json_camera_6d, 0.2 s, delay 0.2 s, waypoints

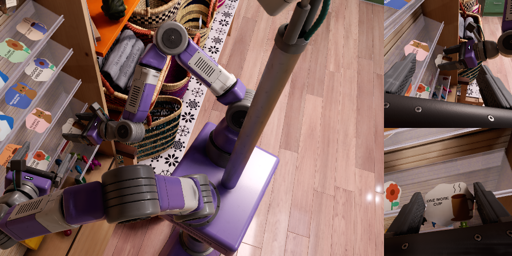R -390 -5 1110, -91 -7 41, 31 -78 55, 76. L -373 67 863, 6 -60 80, 93 31 17, 94. Camera 1663, 9 -55 -83
{"right": {"position": [-0.390, -0.005, 1.110], "rotation": [-0.284, -0.626, -0.726, 0.307, -0.777, 0.550], "gripper": 0.076}, "left": {"position": [-0.373, 0.067, 0.863], "rotation": [0.353, -0.735, -0.579, 0.934, 0.314, 0.171], "gripper": 0.094}}

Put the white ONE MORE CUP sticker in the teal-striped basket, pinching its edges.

{"right": {"position": [-0.344, -0.003, 1.101], "rotation": [-0.406, -0.525, -0.749, 0.072, -0.835, 0.546], "gripper": 0.072}, "left": {"position": [-0.373, 0.067, 0.863], "rotation": [0.353, -0.736, -0.578, 0.934, 0.314, 0.172], "gripper": 0.094}}
